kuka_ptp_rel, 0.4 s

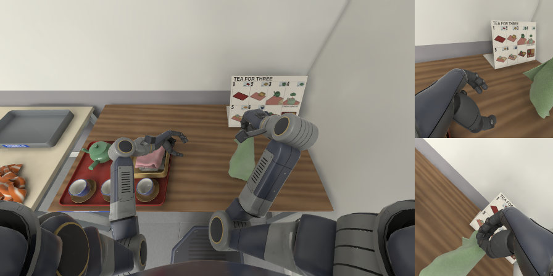R joints -60 34 64 127 -13 -96 -31, 453 -142 315, 17 3 -98, 96 20 17, 0, tips 16 45 122, 23 51 123, 5 57 125, -10 43 56, -22 42 51. L joints 26 6 -14 100 50 -77 -5, 462 107 196, -8 -69 -72, -99 15 -3, 54, tips 15 -12 124, 24 -81 125, 6 -81 125, -10 -40 66, -21 -39 60. Torso joints 715. Base. Head 0 54. Camera 105 1 766, 58 0 -81, 0 -100 0

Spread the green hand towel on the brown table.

R: PTP_REL {A1 4.36, A2 5.46, A3 -4.82, A4 0.01, A5 -2.13, A6 -1.59, A7 -2.07}
L: PTP_REL {A1 0.02, A2 -3.85, A3 0.66, A4 -0.09, A5 3.48, A6 4.49, A7 2.05}
L: GRIP(54.3)
